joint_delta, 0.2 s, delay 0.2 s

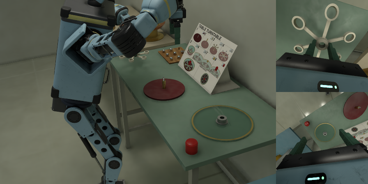R joints 145 57 -93 103 -63 112 -129, 396 -318 463, 0 0 -100, 0 100 0, 110. L joints 106 97 -116 139 -111 72 -120, 250 399 94, 1 -1 -100, -25 97 -1, 39. Torso joints 477. Base. Camera 169 -1629 976, 4 86 -50, 99 -8 -7

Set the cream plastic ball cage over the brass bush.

R500500500500500500500500 L518348566493571554575490 B500500500
